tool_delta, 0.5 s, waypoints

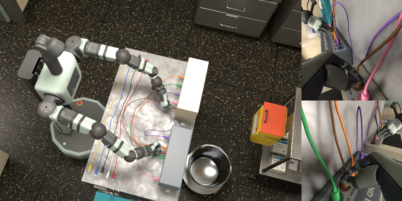R 104 1973 477, 65 71 -26, 24 13 96, 0, tips 17 31 105, 15 46 106, 6 37 56, -8 35 49. L 180 1976 771, 72 68 -15, 20 1 98, 0, tips 16 -29 105, 15 -45 105, 6 -37 55, -8 -35 49. Base. Camera 2026, 2 92 38, 100 -2 0

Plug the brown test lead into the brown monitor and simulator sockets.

R499498502501498500501t501500500i500501500m500500501r500500500 L503502501499498500500t499501500i500500500m500500500r500500500 B501500500
